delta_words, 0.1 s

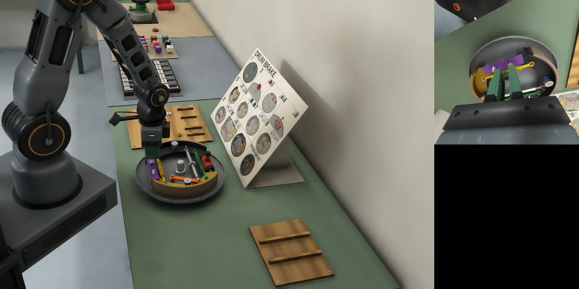R -134 707 990, 0 100 0, -9 0 100, 12. Base. Camera 807, 4 56 83, 100 -7 0

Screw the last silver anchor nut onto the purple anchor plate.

R right 8 down 9 near 27 ccw 13 close 12 B500500500
